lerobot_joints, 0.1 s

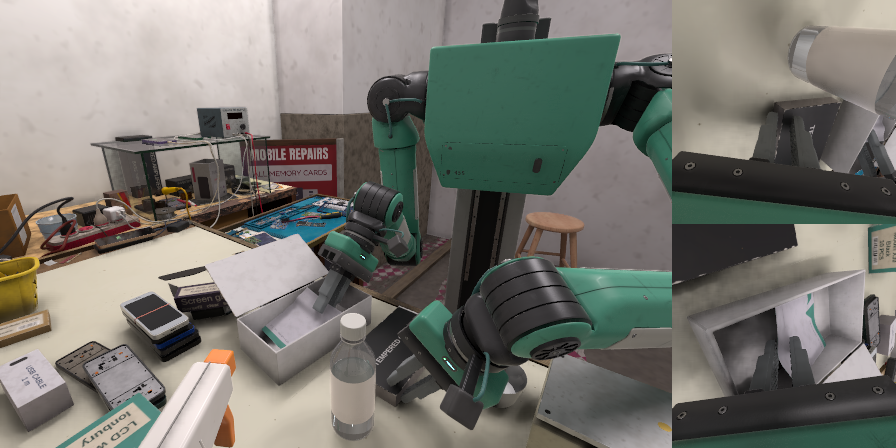R joints -5 -6 -7 133 -24 -90 108, 485 -253 39, 61 -26 -75, 69 -28 66, 14. L joints 54 12 -62 79 -102 76 37, 588 -91 25, -16 -56 -81, -23 -78 58, 15. Torso joints 562. Camera 934 -33 376, -86 -38 -35, -40 92 -2
{"right_j1.pos": -5.0, "right_j2.pos": -5.7, "right_j3.pos": -6.6, "right_j4.pos": 133.4, "right_j5.pos": -23.8, "right_j6.pos": -89.7, "right_j7.pos": 108.1, "right_grip.pos": 12, "left_j1.pos": 53.5, "left_j2.pos": 12.1, "left_j3.pos": -61.6, "left_j4.pos": 79.2, "left_j5.pos": -101.7, "left_j6.pos": 76.5, "left_j7.pos": 37.4, "left_grip.pos": 13, "t1.pos": 562.1}

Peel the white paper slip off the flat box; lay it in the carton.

{"right_j1.pos": -4.9, "right_j2.pos": -6.3, "right_j3.pos": -7.3, "right_j4.pos": 135.1, "right_j5.pos": -24.7, "right_j6.pos": -91.3, "right_j7.pos": 107.4, "right_grip.pos": 12, "left_j1.pos": 53.5, "left_j2.pos": 12.0, "left_j3.pos": -61.9, "left_j4.pos": 79.1, "left_j5.pos": -101.9, "left_j6.pos": 76.5, "left_j7.pos": 37.4, "left_grip.pos": 9, "t1.pos": 561.8}
